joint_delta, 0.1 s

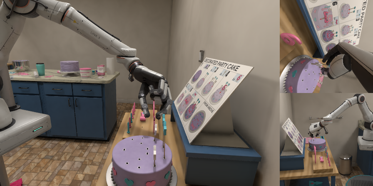R joints -35 27 95 -84 61 33, 690 202 1061, 15 -66 -74, 97 23 0, 21, tips 21 45 177, 34 88 178, 9 87 178, -14 57 94, -30 55 85. Torso joints 571. Camera 827 -350 1306, -32 91 -28, 94 33 2

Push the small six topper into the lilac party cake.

R473505471529522476500t500500500i500500500m500500500r500500500l500501500
